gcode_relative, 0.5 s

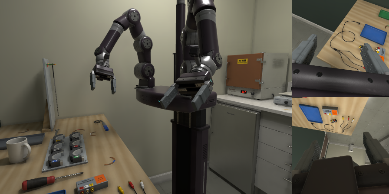R 382 -85 315, 26 57 -78, -96 6 -28, 94. L 376 395 319, 85 16 -50, 13 -99 -10, 94. Base. Camera 742 730 423, -59 -79 -17, -80 60 -2

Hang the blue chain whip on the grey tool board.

T1 G91 G1 X-0.2 Y0.0 Z0.1
T2 G91 G1 X-0.2 Y0.0 Z0.1
M100 (base) 25.9 -6.5 8.6
